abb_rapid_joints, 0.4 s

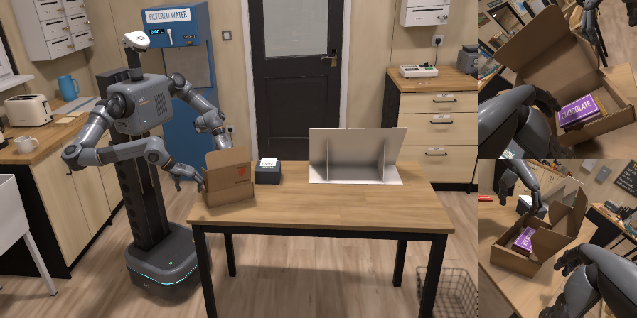R joints 13 67 -17 117 76 -61 -2, 535 -262 946, -6 8 -99, 78 62 0, 68, tips 17 4 124, 27 89 125, 6 89 125, -16 89 121. L joints 33 28 -47 115 23 -80 38, 536 -6 935, 0 -1 -100, -89 46 0, 66, tips 17 -5 123, 27 -88 124, 6 -88 124, -16 -88 121. Torso joints 676. Base. Camera 1503 -1241 1725, -52 73 -44, 83 54 -8
T_ROB_R: MoveAbsJ [13.5,66.9,-16.6,117.3,76.4,-60.7,-2.4], vmax, fine, tool0;
T_ROB_R: g_MoveTo 68.2;
T_ROB_R: Set_thumb [16.9,4.1,123.7];
T_ROB_R: Set_index [27.4,88.6,124.6];
T_ROB_R: Set_middle [5.6,89.0,124.6];
T_ROB_R: Set_ring [-16.3,88.8,121.2];
T_ROB_L: MoveAbsJ [32.7,28.1,-46.7,114.8,23.5,-80.0,37.8], vmax, fine, tool0;
T_ROB_L: g_MoveTo 66.5;
T_ROB_L: Set_thumb [16.7,-5.2,123.4];
T_ROB_L: Set_index [27.3,-87.9,124.5];
T_ROB_L: Set_middle [5.6,-88.4,123.9];
T_ROB_L: Set_ring [-16.3,-88.3,121.3];
Set_torso [675.9];
Set_base [0.0,0.0,0.0];

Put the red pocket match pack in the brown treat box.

T_ROB_R: MoveAbsJ [13.5,66.9,-16.6,117.3,76.3,-60.7,-2.3], vmax, fine, tool0;
T_ROB_R: g_MoveTo 68.5;
T_ROB_R: Set_thumb [17.0,4.1,123.7];
T_ROB_R: Set_index [27.1,88.5,124.6];
T_ROB_R: Set_middle [5.6,88.9,124.5];
T_ROB_R: Set_ring [-15.9,89.0,121.2];
T_ROB_L: MoveAbsJ [21.8,35.5,-42.8,126.1,14.8,-86.8,49.6], vmax, fine, tool0;
T_ROB_L: g_MoveTo 66.7;
T_ROB_L: Set_thumb [16.8,-5.2,123.5];
T_ROB_L: Set_index [27.0,-88.6,124.4];
T_ROB_L: Set_middle [5.6,-88.7,124.0];
T_ROB_L: Set_ring [-16.2,-88.0,121.3];
